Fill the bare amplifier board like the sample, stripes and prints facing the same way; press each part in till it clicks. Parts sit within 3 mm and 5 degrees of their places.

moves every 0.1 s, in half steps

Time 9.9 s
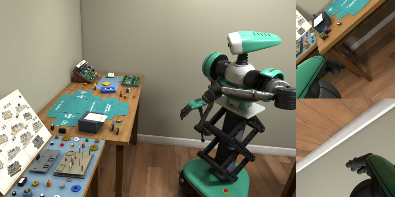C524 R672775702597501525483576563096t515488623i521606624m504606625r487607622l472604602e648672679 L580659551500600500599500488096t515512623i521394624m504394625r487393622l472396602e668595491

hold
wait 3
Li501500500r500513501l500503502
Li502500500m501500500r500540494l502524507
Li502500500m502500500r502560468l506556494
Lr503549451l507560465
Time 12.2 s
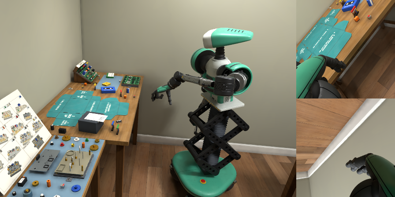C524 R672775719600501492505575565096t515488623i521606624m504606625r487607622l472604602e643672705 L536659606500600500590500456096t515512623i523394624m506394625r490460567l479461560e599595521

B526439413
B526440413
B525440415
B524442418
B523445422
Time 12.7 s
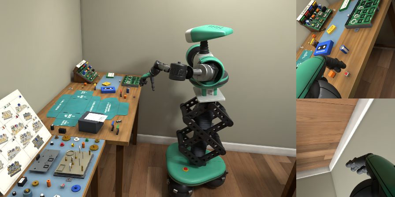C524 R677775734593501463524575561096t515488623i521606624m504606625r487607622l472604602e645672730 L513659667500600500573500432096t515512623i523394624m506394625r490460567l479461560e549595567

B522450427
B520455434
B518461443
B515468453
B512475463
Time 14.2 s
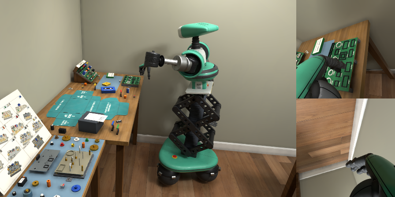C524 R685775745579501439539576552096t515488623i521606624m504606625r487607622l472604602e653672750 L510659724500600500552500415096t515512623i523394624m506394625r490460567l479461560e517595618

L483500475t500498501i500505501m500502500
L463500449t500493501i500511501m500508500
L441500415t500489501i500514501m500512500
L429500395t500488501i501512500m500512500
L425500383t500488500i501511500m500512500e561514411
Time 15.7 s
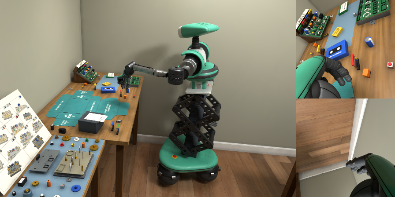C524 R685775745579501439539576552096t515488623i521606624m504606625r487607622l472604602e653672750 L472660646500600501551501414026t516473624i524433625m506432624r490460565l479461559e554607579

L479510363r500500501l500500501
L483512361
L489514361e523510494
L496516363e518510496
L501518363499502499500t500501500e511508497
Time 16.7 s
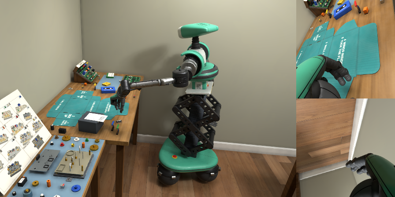C524 R685775745579501439539576552096t515488623i521606624m504606625r487607622l472604602e653672750 L471670579500600501550501414032t515476624i524430625m507430625r490460566l478461560e559609577

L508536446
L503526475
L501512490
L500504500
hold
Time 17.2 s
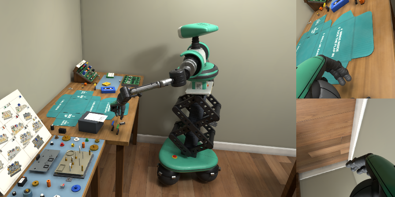C524 R685775745579501439539576552096t515488623i521606624m504606625r487607622l472604602e654672750 L472676572500600500550500414032t515477624i524430625m507430625r490460566l478461560e556609578

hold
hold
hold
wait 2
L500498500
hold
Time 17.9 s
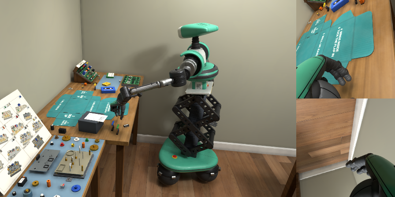C524 R685775745579501439539576552096t515488623i521606624m504606625r487607622l472604602e654672750 L472676572500600500550500414032t515477624i524430625m507430625r490460566l478461560e556609578

hold
hold
B502499505
B507496518
B514493536
B521490553
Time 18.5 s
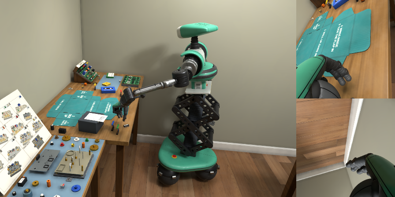C524 R679775752583501445536575555096t515488623i521606624m504606625r487607622l472604602e649672753 L477676565500600500556500417032t515477624i524430625m507430625r490460566l478461560e560609577

B525489564
B527488567
B525489562
B520491550
B512494533
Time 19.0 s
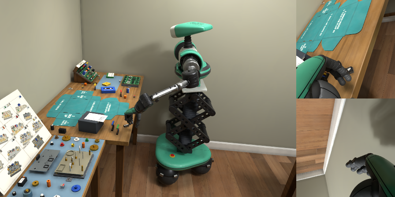C524 R656775773593501463524576561096t515488623i521606624m504606625r487607622l472604602e625672768 L496676548500600500572500430032t515477624i524430625m507430625r490460566l478461560e575609577

hold
hold
hold
hold
hold
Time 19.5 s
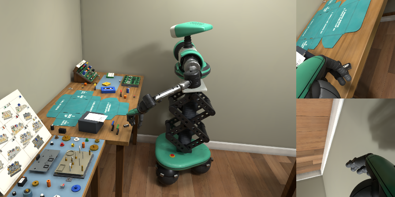C524 R655775773593501464523575561096t515488623i521606624m504606625r487607622l472604602e623672769 L498676547500600500572500431032t515477624i524430625m507430625r490460566l478461560e577609577

L482500516500508500500
L465498533500518500500
L446500548500526500500
L439500552500530500500
L446500548500526500500
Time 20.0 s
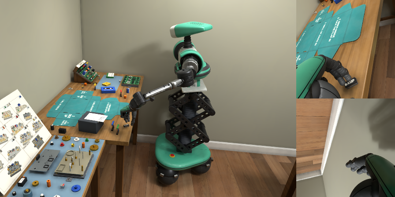C524 R655775773593501464523576561096t515488623i521606624m504606625r487607622l472604602e623672769 L487676557500600500559500419032t515477624i524430625m507430625r490460566l478461560e567609578

L460500537500520500500
L479500521500510500500
L490500510
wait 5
L501500499
hold
hold
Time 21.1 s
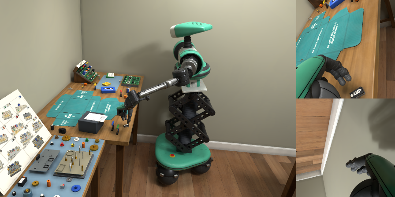C524 R655775773593501464523576561096t515488623i521606624m504606625r487607622l472604602e623672769 L483676560500600500553500415032t515477624i524430625m507430625r490460566l478461560e561609580

hold
L501516499500502500500
L501532499
L501538499
L500528500
L500518500
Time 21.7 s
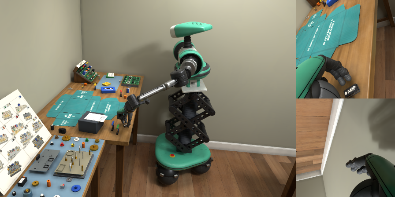C524 R655775773593501464523575561096t515488623i521606624m504606625r487607622l472604602e623672769 L483682560500600500553500415032t515477624i524430625m507430625r490460566l478461560e559611581

L500510500
L500504500
hold
hold
Lt500497500i500503500m500502500
Lt500495500i500505500m500505500
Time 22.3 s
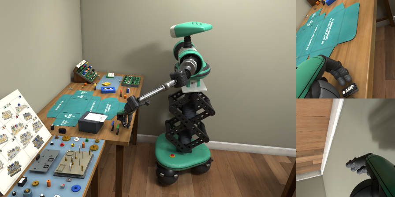C524 R655775773593501464523576561096t515488623i521606624m504606625r487607622l472604602e623672769 L483684560500600500553500415029t515475624i524431625m507431625r490460566l478461560e558611582

Li500505500
Lt500496500i500505500m500505500
Lt500496500i500505500m500505500
Lt500496500i500505500m500505500
Lt500496500i500505500m500505500
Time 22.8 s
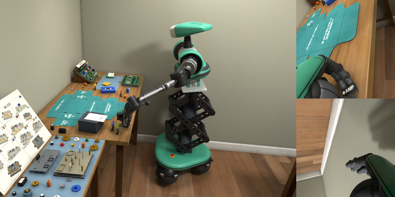C524 R655775773593501464523576561096t515488623i521606624m504606625r487607622l472604602e623672769 L483684560500600500553500415014t515468624i524439625m507439625r490460566l478461560e558611581

Lt500496500i500505500m500505500
Lt500501500i500506500m500505500
Lt500497499i499502499m499501499
Lt500491497i499502498m499502498r500500498l501500498
Lt501486496i499502498m499503498r500500497
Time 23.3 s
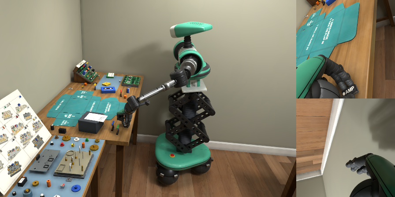C524 R655775773593501464523576561096t515488623i521606624m504606625r487607622l472604602e623672769 L483684560500600500553500415011t515467624i524442625m506442625r490460565l479461559e558611581

L500498500i499504498l501500497
L500492500i499506498m500505498r500500497
L500482500t501490497r500500497l501500497
L500468500r500500497
L500458500r500500497l500500498
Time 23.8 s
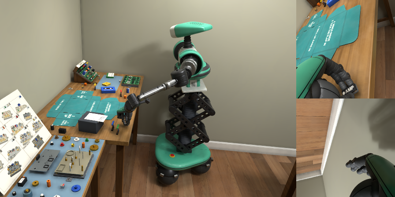C524 R655775773593501464523575561096t515488623i521606624m504606625r487607622l472604602e623672769 L483679560500600500553500415010t515466624i524442625m506441625r491460561l480461555e559610581

L501454501r500500497l500500498
L501456501
L500472500r499499498l500499498
hold
hold
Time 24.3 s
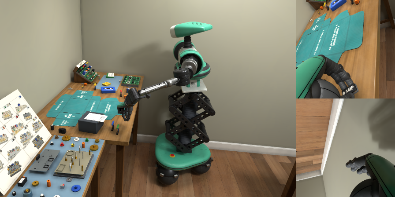C524 R655775773593501464523576561096t515488623i521606624m504606625r487607622l472604602e623672769 L483672560500600500553500415010t515466624i524442625m506441625r490459558l479460552e562609580

Lr500499499l500499499
hold
L501498516500498500500
L501500544500494500500r500499499l500499499
L503500579500488500500
L504498609500482500500
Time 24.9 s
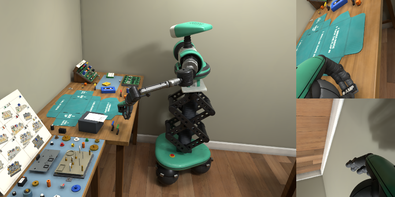C524 R655775773593501464523575561096t515488623i521606624m504606625r487607622l472604602e623672769 L483673568500600500556500417010t515466624i524442625m506441625r490458556l478458551e569608578

L504496629499480501500
L504498637499478501500
L506500639501478501500e542506497
L507500637503478500500e528508500
L506498636503478500500e516506501
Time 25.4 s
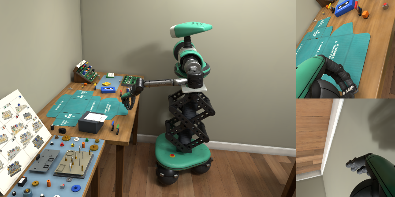C524 R655775773593501464523576561096t515488623i521606624m504606625r487607622l472604602e623672769 L485673597500600499569499428010t515466624i524442625m506441625r490458556l478458551e582610576

L504498637501478501500e501500501
L504498637501478501500e484498501
L506500636501478501500
L506500636500478500500
L504498634500478500500
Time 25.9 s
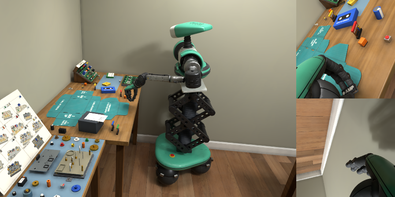C524 R655775773593501464523576561096t515488623i521606624m504606625r487607622l472604602e623672769 L486672635500600499582500443010t515466624i524442625m506441625r490458556l478458551e577609577

L503498636503478500500
L503498636503476500500e401490525
L504500634501476501500e385488541
L504498634501476501500e377486555
L504500634501478501500e371492575
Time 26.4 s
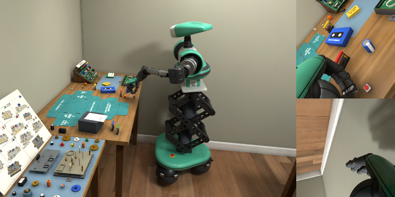C524 R655775773593501464523576561096t515488623i521606624m504606625r487607622l472604602e623672769 L488673668500600500592500460010t515466624i524442625m506441625r490458556l478458551e551607585

L504498637501478501500e373498590
L503500636501478501500e380504606
L506500636501476501500e390506622
L506500636500478500500e404508633
L507498637500478500500e419510643
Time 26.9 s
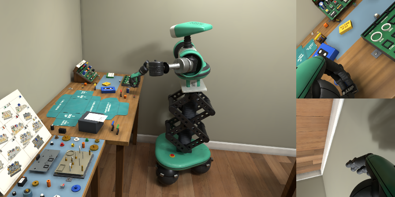C524 R655775773593501464523575561096t515488623i521606624m504606625r487607622l472604602e623672769 L489672702499600500598501478010t515466624i524442625m506441625r490458556l478458551e522607612

L507500632500480500500e439514643
L506500624501480501500e458514636
L504498606501484501500e475512616
L506500579501488501500e487510589
L503500551501492501500e494506557
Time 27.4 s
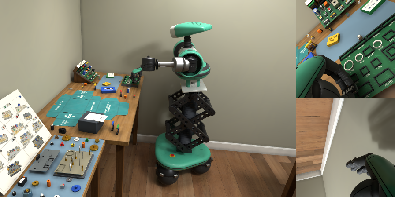C524 R655775773593501464523576561096t515488623i521606624m504606625r487607622l472604602e623672769 L490673729499600500600501492010t515466624i524442625m506441625r490458556l478458551e512610643

L500500525
L500500508
hold
hold
L500500500i499505499m500506497r500499500
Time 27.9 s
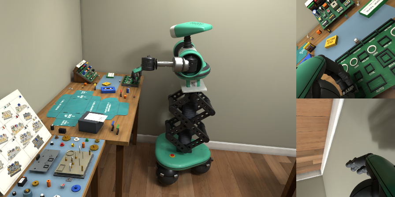C524 R655775773593501464523576561096t515488623i521606624m504606625r487607622l472604602e623672769 L490673734499600501600501495010t515466624i524442625m506441625r490458556l478458551e512611647

hold
hold
L506506500
L510512501497500500500
L510516501
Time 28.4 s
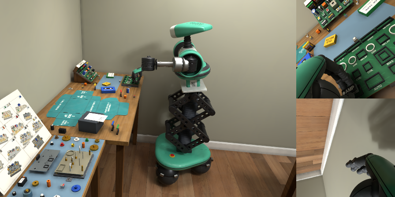C524 R655775773593501464523576561096t515488623i521606624m504606625r487607622l472604602e623672769 L492674734499600500600501495010t515466624i524442626m507442625r490457556l478458551e512611647

L503516500
L500514500
L500510500
L500504500500496500500
L500502500
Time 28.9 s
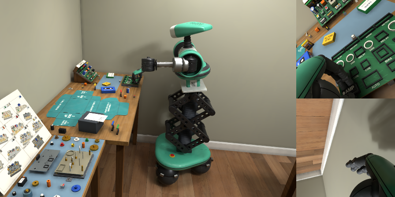C524 R655775773593501464523576561096t515488623i521606624m504606625r487607622l472604602e623672769 L492677734499600499600501496010t515466624i524442626m507442625r490457556l478458551e512613648

L500502500500502500500
L500502500500508500500
hold
L501500499500500500500
L500500500500496500500
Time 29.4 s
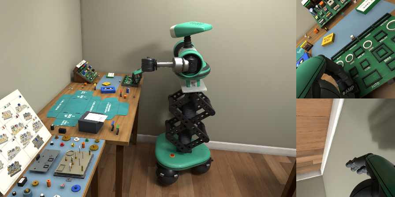C524 R655775773593501464523576561096t515488623i521606624m504606625r487607622l472604602e623672769 L492677734499600499600501494010t515467624i524442626m507442624r490457556l478458551e512613648

hold
hold
hold
Lt500495499i499503499m499502499
Lt500501500i500501500m500501500
Li500499500m500499500
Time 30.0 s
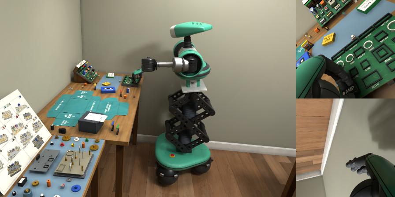C524 R655775773593501464523576561096t515488623i521606624m504606625r487607622l472604602e623672769 L492677734499600499600501495011t515468624i524442626m506442624r490457556l478458551e512613648

Lt500501500i500498500m500498500
Lt500501500i500497500m500497500
Lt500502500i500497500m500497500
L500500500t500503500i500495500m500496500r500500501l500500501
Lr500500503l500502504
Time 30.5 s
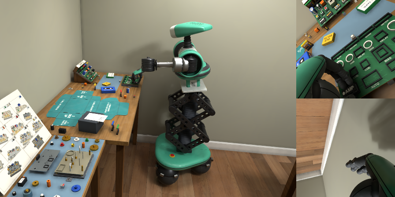C524 R655775773593501464523576561096t515488623i521606624m504606625r487607622l472604602e623672769 L492677734499600499600501495018t515470624i524437626m507438624r490457556l478458551e512613648

Lm500497501r500501504l501503504
Lr500502506l500501503
L500496500r500502505l500500502
L500488500r499500503l500500502
L500482500r500500502
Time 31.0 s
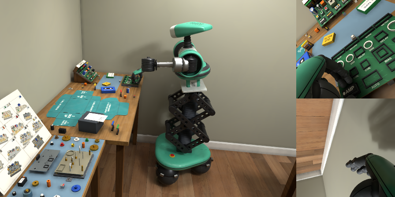C524 R655775773593501464523576561096t515488623i521606624m504606625r487607622l472604602e623672769 L492676734499600499600501495022t515472624i524435626m507435625r490459563l478460556e512613648

L501482499r500500502l501500502
L501486499
Ll500500502
hold
Lr500501501
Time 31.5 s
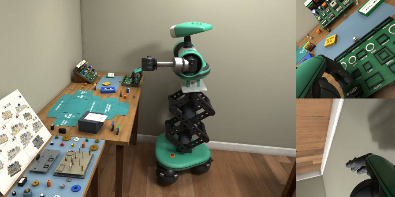C524 R655775773593501464523576561096t515488623i521606624m504606625r487607622l472604602e623672769 L492673734499600499600501495022t515472624i524435626m507435625r490459565l478460559e512612648

Ll501500501
Lt500498500i500504500m500503500
Lt500495500i500506500m500505500
Li500506500m500505500
Lt500496500i500506500m500505500
Lt500496500i500506500m500505500
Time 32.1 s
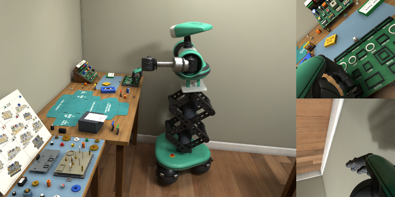C524 R655775773593501464523576561096t515488623i521606624m504606625r487607622l472604602e623672769 L492674734499600499600501495011t515467624i524442626m507441625r490460566l479461559e512612648

Lt500496500i500506500m500505500
Lt500496500i500506500m500506500
Lt500496500m500506500
L500500500t500496500i500503499
L503506500501502499500t500496500
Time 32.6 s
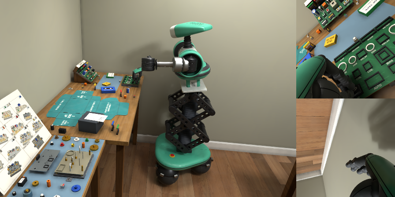C524 R655775773593501464523576561096t515488623i521606624m504606625r487607622l472604602e623672769 L492674734499600499600501495000t515461624i524450626m507449626r490460566l479461559e512612648

L506512500503502497500t500499499
L504518499t500495498i499503499m499503498r500499499l500500499
L503522500t501491496i498505498m499505497r500500497l500500497e500504500
L503530500t501493498i499504499m499504499r500500497
L504536499t500497500i500501500m500501500r500500497l500500497
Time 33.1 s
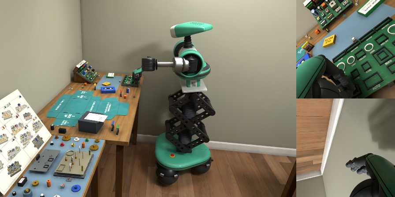C524 R655775773593501464523576561096t515488623i521606624m504606625r487607622l472604602e623672769 L492675734498600501600502494000t515460624i523452625m506451624r490460564l479460557e512612647

Lt501495499m500501500r500500497
L506530497t501493497i500501499m500502499l500499498
L507516499t501491497r500499498l500499498
L508496497t501490497i499504499m500504499r500499498
L507478499t501491497i499503499m500503499r500499498l500499498
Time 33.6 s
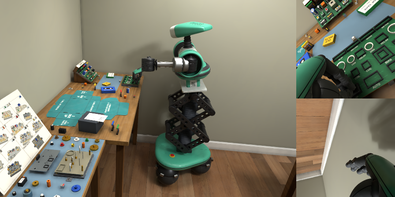C524 R655775773593501464523576561096t515488623i521606624m504606625r487607622l472604602e623672769 L492674734500600501600500494000t515458624i524451625m506451625r490459560l478459554e512612647

L503462500t501491497m500504498r500499498
L501460501i498504498r500499498l500499498
L501472499r499499498e500480497
L500484500r499499498
hold
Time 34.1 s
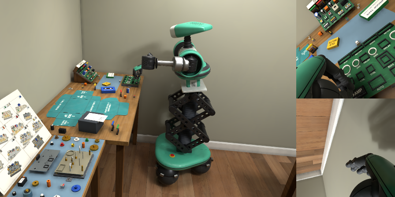C524 R655775773593501464523576561096t515488623i521606624m504606625r487607622l472604602e623672769 L493667734500600501600500494000t515458624i523451625m507451625r490458557l478458551e512608646

Lt501494498i500503499m499502499r500499498l500500499
Lt500498499i500501499m499501499r500499500l501500500
Lr500500502l501501502
L499500490500508500500t501500500i500499500m500499500r500501502
L492500472500520500500t500508501i501491502m501490501r500502504l501501504
L484500448500536500500t500517501i501484501m500482501r500500504l500501503
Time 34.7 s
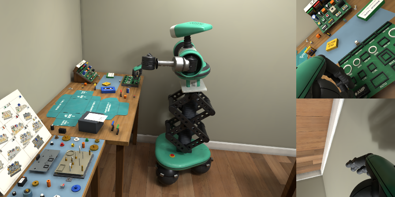C524 R655775774593501464523576561096t515488623i521606624m504606625r487607622l472604602e623672769 L491667731500600500599500485004t515463624i524445626m506445625r490459560l479459554e512608643

L479500428500550500500t500519500i501479500m500479500r500501504l500502506
L477500415500558500500t500513500i499485499r500500502l500501504
L476500411500562500500r500500502l501501503e547488374
L477500412501562499500r500500502l500500501
L476502414500562497500r500500502l500500501
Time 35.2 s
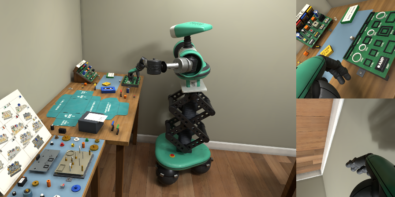C524 R655775773593501464523576561096t515488623i521606624m504606625r487607622l472604602e623672769 L486668710500600501579500439038t515480625i523427625m506427625r490459564l479461559e521606614

L475502412499562499500
L475504412499564499500r500501501
L475504412500564500500r500501501
L475506412500564500500
L476506414500564500500
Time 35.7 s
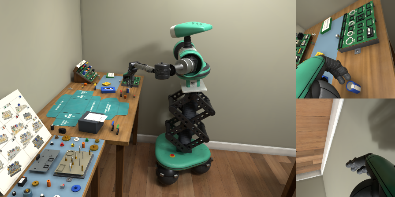C524 R655775773593501464523576561096t515488623i521606624m504606625r487607622l472604602e623672769 L479669688501600500537499407038t515480625i523427625m506427625r490460566l478461560e533607598

L477508412500564500500
L479510417500562500500
L479512422500558500500e496514504
L482514434500550500500e490508510
L486516449500538500500
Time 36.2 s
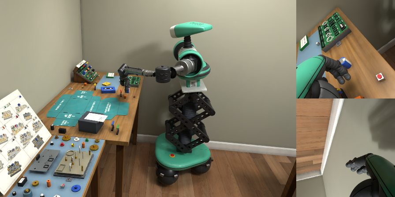C524 R655775773593501464523575561096t515488623i521606624m504606625r487607622l472604602e623672769 L474671670500600500494500400038t515480625i523427625m506427625r490460566l478461560e535612596

L492514469500524500500
L496510484499512499500
hold
L500502500499502501500
hold
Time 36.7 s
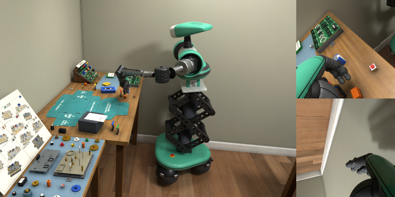C524 R655775773593501464523576561096t515488623i521606624m504606625r487607622l472604602e623672769 L473673666500600500482500402038t515480625i523427625m506427625r490460566l478461560e534613597

hold
hold
L499518501
L496536501
L497540500
L497530500
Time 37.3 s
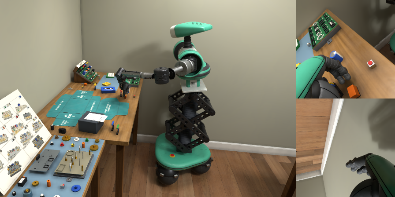C524 R655775773593501464523576561096t515488623i521606624m504606625r487607622l472604602e623672769 L472679666500600500482500402038t515480625i523427625m506427625r490460566l478461560e533615598

L500518500
L501512501
hold
hold
hold
Lt500497500i500502500m500502500
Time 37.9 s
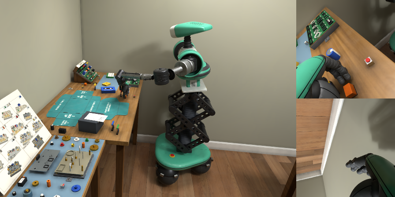C524 R655775773593501464523576561096t515488623i521606624m504606625r487607622l472604602e623672769 L472682666500600500482500402038t515480625i523427625m506427625r490460566l478461560e533616599

Lt500494500i500504500m500505500
Li500504500
Lt500495500i500504500m500505500
Lt500495500i500504500m500505500
Lt500495500i500504500m500505500
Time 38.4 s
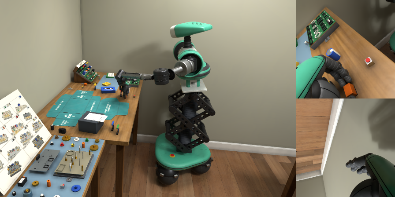C524 R655775773593501464523576561096t515488623i521606624m504606625r487607622l472604602e623672769 L472681666500600500482500402022t515471625i523433625m506435625r490460566l478461560e533616599

Lt500495500i500504500m500505500
Lt500498500i500504500m500502500
Lt500501500i500502500m500499500
Lt500494498m500502499
Lt501489497i500502499m500505498r500500498l501500498
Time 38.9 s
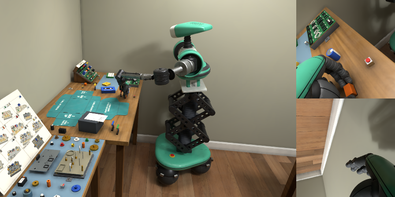C524 R655775773593501464523576561096t515488623i521606624m504606625r487607622l472604602e623672769 L472681666500600500482500402019t515470625i524436626m506436625r490460566l478461560e533616599

Lt501486496i499504498m500506498r500500497
Lt501488497m500506498r500500497l501500497
L500492500i499505499r500500497
L500482500r500500497l501500497
L500468500i500506499r500500497
